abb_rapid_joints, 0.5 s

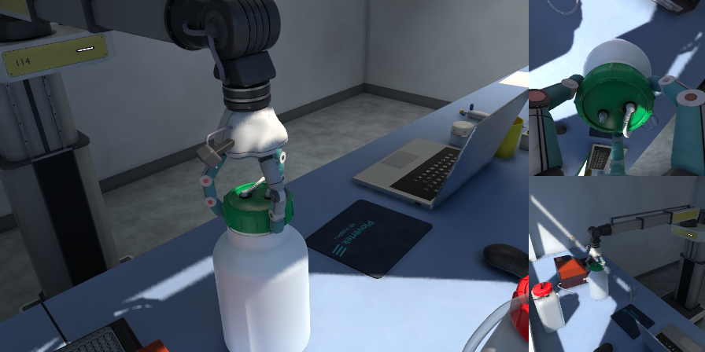R joints -1 269 240 0 -90 -167, 1000 10 253, 1 0 -100, -98 21 -1, 90, tips 0 -55 146, 44 26 146, -45 27 146. Torso joints 919. Camera 1446 -327 593, -69 55 -47, 65 76 -7
MoveAbsJ [-0.7,269.1,240.0,-0.3,-89.7,-167.5], vmax, fine, tool0;
g_MoveTo 90.3;
Set_thumb [0.0,-55.5,146.0];
Set_index [44.0,25.8,146.2];
Set_middle [-45.2,27.5,146.3];
Set_torso [919.3];

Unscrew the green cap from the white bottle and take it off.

MoveAbsJ [-0.7,269.1,239.9,-0.3,-89.7,-167.3], vmax, fine, tool0;
g_MoveTo 75.3;
Set_thumb [0.0,-12.6,135.0];
Set_index [-8.0,-4.3,118.6];
Set_middle [7.4,-3.9,120.2];
Set_torso [964.8];
